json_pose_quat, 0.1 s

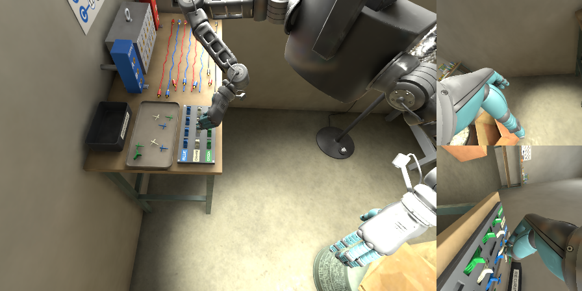R 479 -143 55, 63 -41 -66, 62 78 10, 0, tips 16 40 124, 17 52 126, 6 45 62, -10 43 55. L 424 393 187, 0 0 -100, -100 0 0, 96, tips 15 12 123, 21 -106 124, 4 -106 125, -13 -107 122. Camera 731 234 700, -35 -36 -87, -78 62 5
{"right": {"position": [0.479, -0.143, 0.055], "rotation": [0.399, 0.320, 0.854, -0.090], "gripper": 0.000, "thumb": [0.016, 0.040, 0.124], "index": [0.017, 0.052, 0.126], "middle": [0.006, 0.045, 0.062], "ring": [-0.010, 0.043, 0.055]}, "left": {"position": [0.424, 0.393, 0.187], "rotation": [0.000, 0.707, -0.707, 0.000], "gripper": 0.096, "thumb": [0.015, 0.012, 0.123], "index": [0.021, -0.106, 0.124], "middle": [0.004, -0.106, 0.125], "ring": [-0.013, -0.107, 0.122]}}

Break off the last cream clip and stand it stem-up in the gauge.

{"right": {"position": [0.479, -0.141, 0.051], "rotation": [0.446, 0.308, 0.835, -0.098], "thumb": [0.019, 0.048, 0.120], "index": [0.018, 0.044, 0.123], "ring": [-0.010, 0.042, 0.056]}, "left": {"position": [0.424, 0.394, 0.187]}}
